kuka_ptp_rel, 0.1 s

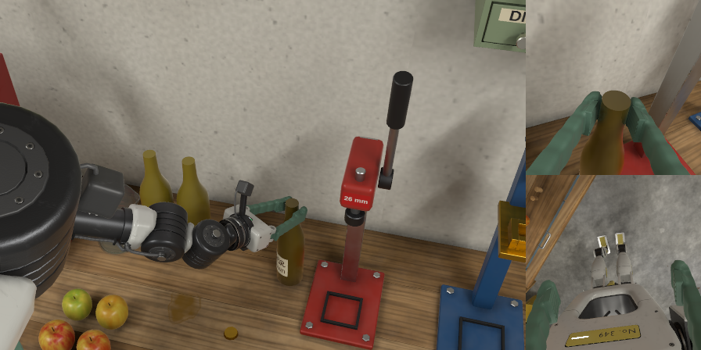R joints 165 8 -128 70 66 115 -68, 348 -75 750, 0 0 -100, 0 -100 0, 124. L joints 89 25 -115 51 -4 -36 -61, 895 380 228, 92 23 -31, 24 -97 0, 27. Torso joints 590. Camera 386 -391 1183, 36 64 -68, 87 -50 -1

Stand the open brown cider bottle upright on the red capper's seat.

R: PTP_REL {A1 0.02, A2 0.04, A3 -0.02, A4 0.06, A5 0.05, A6 -0.02, A7 0.03}
L: PTP_REL {A1 0.00, A2 0.01, A3 0.00, A4 0.06, A5 -0.01, A6 -0.05, A7 -0.01}
L: GRIP(0.0)
